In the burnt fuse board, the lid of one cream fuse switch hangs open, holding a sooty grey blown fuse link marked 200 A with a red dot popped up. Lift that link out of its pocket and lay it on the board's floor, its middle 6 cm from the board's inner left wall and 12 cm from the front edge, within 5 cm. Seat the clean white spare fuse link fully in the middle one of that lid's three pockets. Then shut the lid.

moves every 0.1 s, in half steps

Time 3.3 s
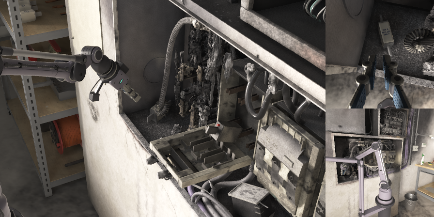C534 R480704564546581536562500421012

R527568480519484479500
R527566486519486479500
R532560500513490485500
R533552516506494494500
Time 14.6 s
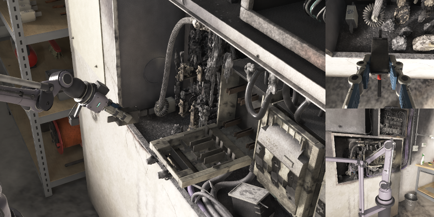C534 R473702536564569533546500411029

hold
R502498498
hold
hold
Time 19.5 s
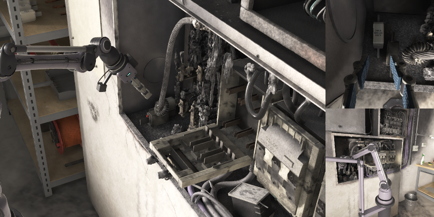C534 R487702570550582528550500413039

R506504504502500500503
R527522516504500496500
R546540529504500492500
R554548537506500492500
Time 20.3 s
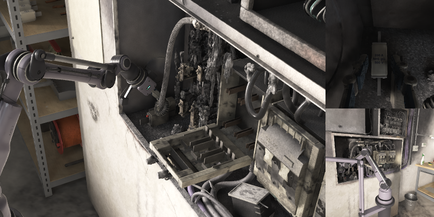C534 R505720581555577532550500413042

R521530513
R510516505
hold
R500500500
hold
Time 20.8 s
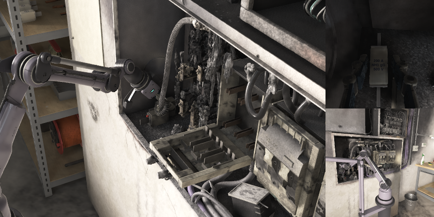C534 R507722582555577532550500414042

R500498500500500498474
hold
hold
hold
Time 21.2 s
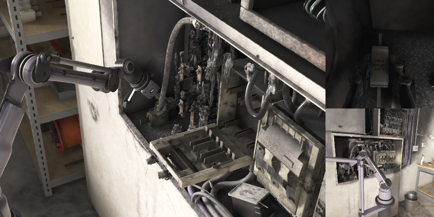C534 R507722582556576533550500414029

hold
hold
R488478493
R471454484
R450436471
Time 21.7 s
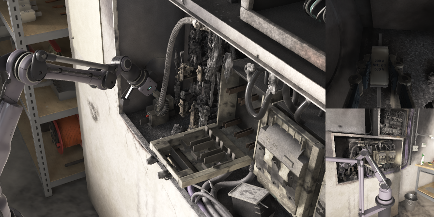C534 R505719581556576532550500414029

R431426458
R421426448
R422432438500500502500
R433440422498502502500
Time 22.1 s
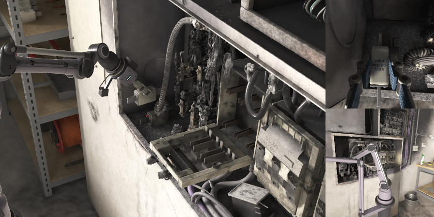C534 R487702569555577532550500414029

R447444407498504502500
R456444396498504502500
R466448396498504502500
R480448393498504502500
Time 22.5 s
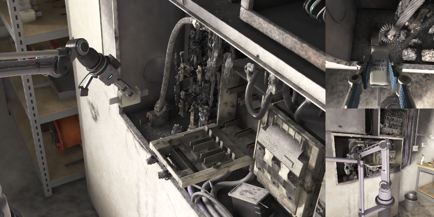C534 R478691550555578530548500412029

R494448388500504502500
R516452391
R536454394498502500500
R552458397
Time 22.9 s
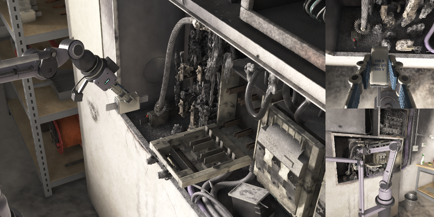C534 R479679523554579529546501411029

R560460398500502498500
R564460398
R564462400
R566464400
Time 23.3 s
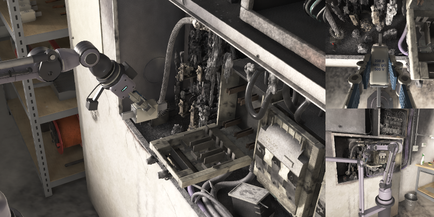C534 R492671501554579529546501411029

R569468402
R579480411
R592494421498502498500
R599514440
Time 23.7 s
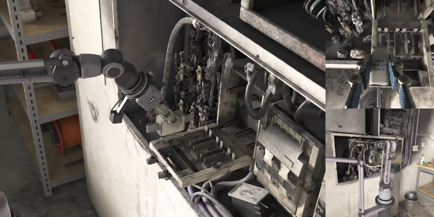C534 R509667481555579528546500411029

R598530462
R581534487
R559532509
R531520512
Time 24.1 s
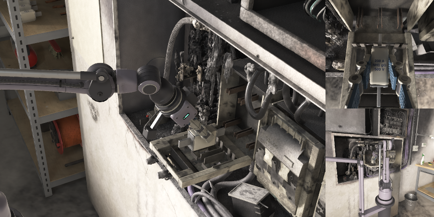C534 R526672476555579528545500411029

hold
hold
hold
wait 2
R502500502
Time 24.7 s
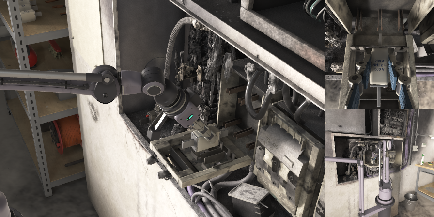C534 R528674477555579528545500411029

R504502502
R506504504502498498500
R506506504
R506508502
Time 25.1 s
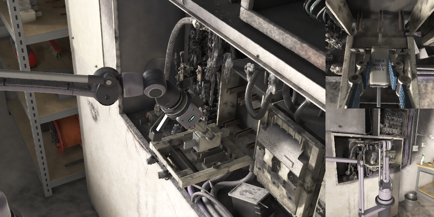C534 R529675478555578529546500411029

R504510502
R502510502
R500510500
R500510500
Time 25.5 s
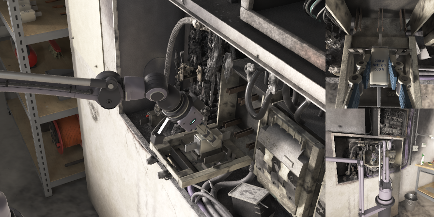C534 R530678478555578529546500411029

R500510500
R500510498
R498510498
R498510500
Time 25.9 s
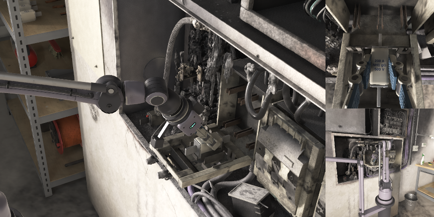C534 R530680478556578529546500411029

R498506500
hold
hold
R500502500500500500515
hold
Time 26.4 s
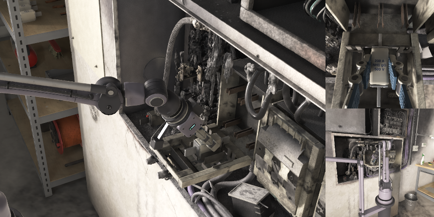C534 R530681478555578529546500411031

hold
hold
hold
hold
R494496496
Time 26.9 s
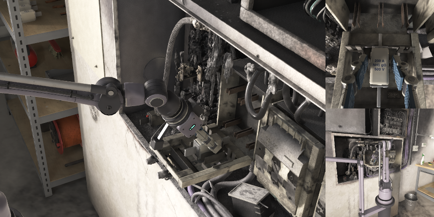C534 R530681478555578529546500411044

R475482485
R452472475500500498500
R434476464504500494500
R425484456507500488500
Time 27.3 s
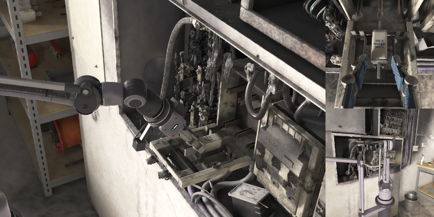C534 R520677473557577529546500411044

R421492454509500483500
R421500452509502483500
R421510452509502481500
R429524458511500479500
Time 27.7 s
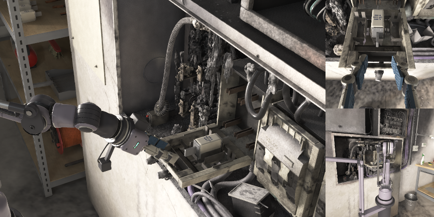C534 R501678462568564535545500411044

R446550469511500479500
R469572482511500479500
R492578494509500481500
R510572505507500486500
